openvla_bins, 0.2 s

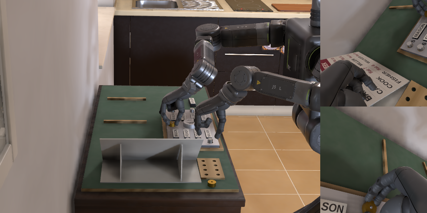R 43 54 1930, -3 93 36, -95 -13 27, 14, tips 15 30 124, 24 58 125, 5 61 125, -10 42 56, -22 42 51. L 145 79 1605, -3 93 37, 92 17 -35, 25, tips 15 -19 124, 15 -74 125, 6 -43 74, -10 -40 66, -22 -39 60. Base. Camera 804, 3 -93 -37

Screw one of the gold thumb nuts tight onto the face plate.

128 128 128 128 128 128 0 128 128 128 128 128 128 128 128 128 128 128 128 128 128 128 128 128 128 128 128 128 66 128 128 128 128 128 128 128 128 128 128 128 128 128 128 128 128 128 128
